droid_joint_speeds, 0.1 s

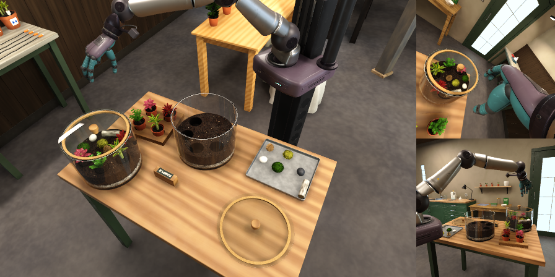R joints 16 50 -20 47 -131 -49 125, 766 -232 358, 18 -5 -98, 97 15 17, 81, tips 15 -1 124, 24 96 126, 6 95 125, -10 40 66, -21 39 60. Torso joints 785. Base. Camera 924 678 930, -36 -55 -75, -81 59 -4

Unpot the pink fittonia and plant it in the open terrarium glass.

[0.40, -0.32, 0.40, 0.81, 0.20, 0.10, -1.34, 0.17, 0.000, 0.000, 0.000, 0.000, 0.000, 0.000, 0.000, 0.000, 0.000, 0.000, 0.000, 0.000, 0.000, 0.000, 0.000, -0.008, 0.000, 0.000, 0.00]
